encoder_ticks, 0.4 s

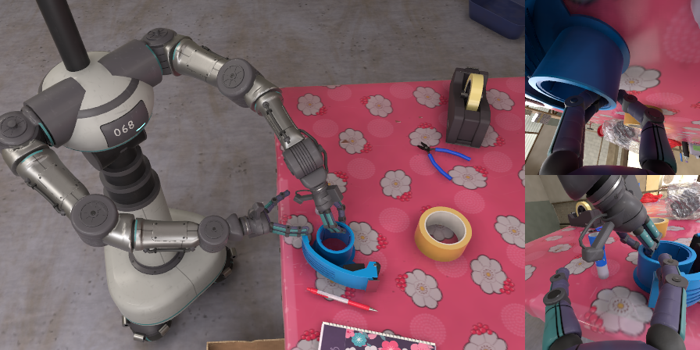R joints 73 5 93 52 0 -16 -16, 489 119 67, 44 89 -9, 90 -44 -2, 83, tips 0 -50 96, 8 49 97, -8 49 97. L joints 99 12 56 37 -76 -46 -46, 573 167 46, 58 3 -81, -24 96 -13, 3, tips 0 8 96, 8 -5 97, -8 -7 97. Torso joints 173. Camera 860 -310 896, -46 43 -78, 72 69 -4
2877,2105,3103,2644,2050,1864,1871,83,0,-50,96,8,49,97,-8,49,97,3170,2181,2682,2465,1179,1522,1528,3,0,8,96,8,-5,97,-8,-7,97,173

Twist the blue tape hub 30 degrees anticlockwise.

2876,2103,3100,2637,2053,1860,1878,83,0,-50,96,8,49,97,-8,49,97,3186,2109,2596,2447,1147,1455,1793,0,0,0,93,8,0,94,-8,1,94,172
